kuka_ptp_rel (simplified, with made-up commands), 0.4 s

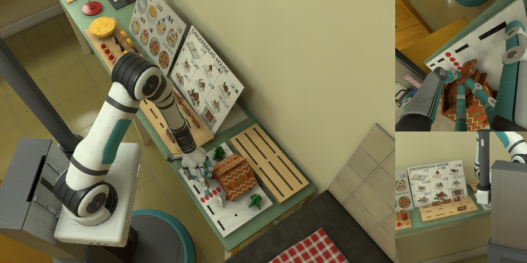R joints -56 47 124 -63 35 78, 364 227 88, 35 -39 -85, 78 62 4, 15, tips 0 -15 146, 108 -35 133, 9 12 146, -9 12 147, -109 -36 133. Torso joints 865. Base. Camera 463 -302 1370, -9 50 -86, 99 9 -6

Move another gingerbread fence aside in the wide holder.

PTP_REL {A1 -0.09, A2 -2.51, A3 1.04, A4 1.92, A5 0.71, A6 -2.23}
GRIP(14.9)
SET_index({index_x 1.0, index_y -0.1, index_z -0.4})
SET_little({little_x -0.9, little_y -0.2, little_z -0.9})
